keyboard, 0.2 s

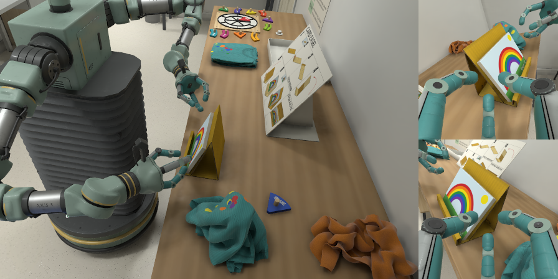R -35 581 557, 72 16 67, 64 20 -74, 33, tips 0 -25 147, 21 12 146, -22 12 146. L 4 579 828, 41 15 -90, -87 -22 -43, 34, tips 0 25 146, 22 -13 147, -22 -12 147. Base. Camera 693, 4 67 74, 100 -7 0

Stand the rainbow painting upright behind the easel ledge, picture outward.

R> a2 r7 s3 L> a1 r8 w3
